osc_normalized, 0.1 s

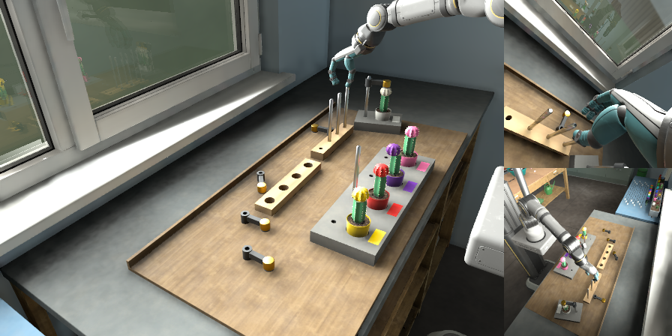R 611 -199 202, -1 1 -100, 97 -24 -1, 30, tips 13 19 104, 20 61 105, 6 61 105. Base. Camera 149 877 615, 51 -69 -52, -82 -57 -5

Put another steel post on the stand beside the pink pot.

[0.000, 0.002, -0.003, 0.000, 0.000, 0.000, 0.26, 0.000, 0.000, 0.000, 0.000, 0.000, 0.000, 0.000, 0.000, 0.000, 0.000, 0.000, 0.000]
